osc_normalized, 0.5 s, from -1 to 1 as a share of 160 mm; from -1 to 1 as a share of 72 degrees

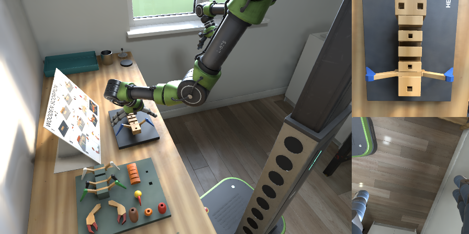R 646 -265 208, 0 0 -100, 100 0 0, 126, tips 0 -75 146, 12 74 147, -12 74 147. L 499 364 83, 21 -7 -98, -37 -93 -1, 126, tips 0 102 128, 12 -102 129, -12 -102 129. Base. Camera -266 764 851, 57 -49 -66, -63 -77 3

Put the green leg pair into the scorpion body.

[0.000, 0.000, 0.000, 0.000, 0.000, 0.000, -1.00, 0.000, 0.000, 0.000, 0.000, 0.000, 0.000, 0.000, 0.000, 0.000, -0.015, 0.082, 0.178, 0.021, -0.029, -0.085, -1.00, 0.000, 0.000, 0.000, 0.000, 0.000, 0.000, 0.000, 0.000, 0.000, 0.000, 0.000, 0.000]
